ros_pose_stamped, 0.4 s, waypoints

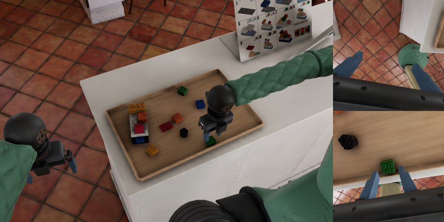R 511 30 59, 0 0 -100, 23 -97 0, 43. L 406 560 230, 0 0 -100, 0 -100 0, 110. Base. Camera -48 359 1033, 58 -16 -80, -26 -97 1
right_pose: {position: {x: 0.5113, y: 0.0296, z: 0.0590}, orientation: {x: -0.994, y: -0.114, z: 0.000, w: 0.001}}
right_gripper: {position: 0.0434}
left_pose: {position: {x: 0.4056, y: 0.5595, z: 0.2302}, orientation: {x: 1.000, y: 0.000, z: -0.001, w: 0.001}}
left_gripper: {position: 0.1100}
base: {forward: 0.0000, left: 0.0000, turn_left: 0.000}

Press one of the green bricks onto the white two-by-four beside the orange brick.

right_pose: {position: {x: 0.5107, y: 0.0300, z: 0.0275}, orientation: {x: -0.994, y: -0.113, z: 0.000, w: 0.001}}
left_pose: {position: {x: 0.4055, y: 0.5592, z: 0.2304}, orientation: {x: 1.000, y: 0.000, z: -0.002, w: 0.001}}
